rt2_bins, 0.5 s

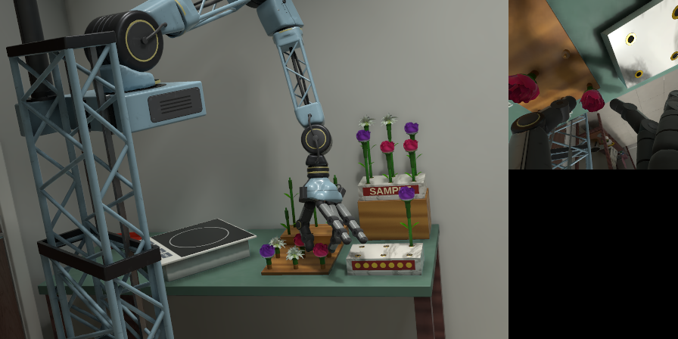R 466 -142 80, -26 -15 -95, -1 -99 16, 59, tips 0 -42 176, 30 124 157, 0 40 178, -30 125 157. Camera -715 -1321 666, 63 75 -21, 74 -66 -13

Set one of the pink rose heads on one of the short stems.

0 128 128 122 127 127 128 179 128 134 128 128 128 128 128 121 128 128 128 128
